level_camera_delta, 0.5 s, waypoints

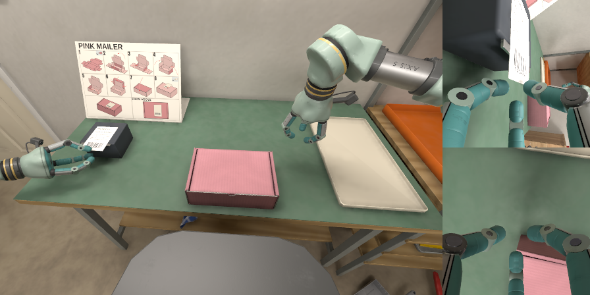R 227 375 416, 8 98 17, -42 19 -89, 30, tips 0 -23 146, 20 12 147, -20 12 146. L -419 464 412, 79 28 55, 4 -91 41, 20, tips 0 18 146, 16 -9 147, -16 -9 146. Base. Head 4 46. Camera 534, 0 72 69, 100 0 0

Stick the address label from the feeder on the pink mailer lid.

R500501500500500500499t500500500i500500499m500499500 L503501524500500500501t500500500i500500500m500500500 E500500
